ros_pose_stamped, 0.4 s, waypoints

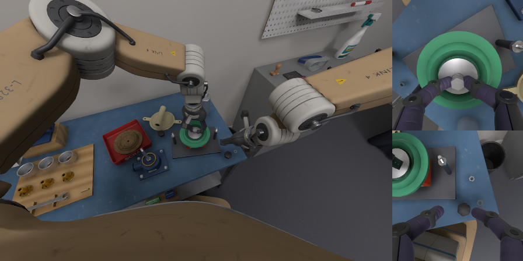R 354 -105 131, 34 18 -92, 20 -97 -12, 39, tips 0 -28 146, 0 28 146. L 415 47 107, -2 -3 -100, 22 97 -3, 10, tips 0 14 145, 0 -13 146. Base. Head 6 56. Camera 93 7 591, 55 6 -83, 11 -99 0
right_pose: {position: {x: 0.3541, y: -0.1053, z: 0.1308}, orientation: {x: -0.977, y: -0.087, z: -0.179, w: 0.079}}
right_gripper: {position: 0.0390}
right_thumb: {thumb_x: 0.0000, thumb_y: -0.0280, thumb_z: 0.1460}
right_index: {index_x: 0.0000, index_y: 0.0276, index_z: 0.1462}
left_pose: {position: {x: 0.4151, y: 0.0468, z: 0.1075}, orientation: {x: -0.112, y: -0.994, z: 0.014, w: 0.008}}
left_gripper: {position: 0.0101}
left_thumb: {thumb_x: 0.0000, thumb_y: 0.0139, thumb_z: 0.1452}
left_index: {index_x: 0.0000, index_y: -0.0128, index_z: 0.1461}
base: {forward: 0.0000, left: 0.0000, turn_left: 0.000}
head: {pan: 0.107, tilt: 0.978}

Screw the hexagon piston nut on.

right_pose: {position: {x: 0.3541, y: -0.1048, z: 0.1309}, orientation: {x: -0.977, y: -0.087, z: -0.176, w: 0.077}}
right_gripper: {position: 0.0391}
right_thumb: {thumb_x: 0.0000, thumb_y: -0.0273, thumb_z: 0.1458}
right_index: {index_x: 0.0000, index_y: 0.0277, index_z: 0.1461}
left_pose: {position: {x: 0.4148, y: 0.0464, z: 0.1078}, orientation: {x: -0.526, y: -0.850, z: 0.010, w: 0.012}}
left_gripper: {position: 0.0000}
left_thumb: {thumb_x: 0.0000, thumb_y: -0.0131, thumb_z: 0.1302}
left_index: {index_x: 0.0000, index_y: 0.0270, index_z: 0.1201}
head: {pan: 0.109, tilt: 0.977}
